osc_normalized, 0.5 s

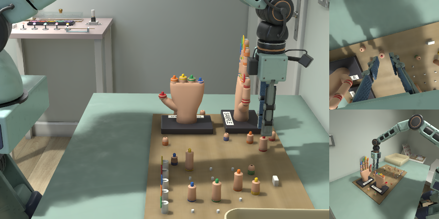R 623 189 84, 0 0 -100, 7 -100 0, 34. Base. Camera 456 -952 546, -6 93 -35, 100 7 0

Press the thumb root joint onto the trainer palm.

[0.009, 0.052, -0.106, 0.000, 0.000, 0.000, 0.50, 0.000, 0.000, 0.000]
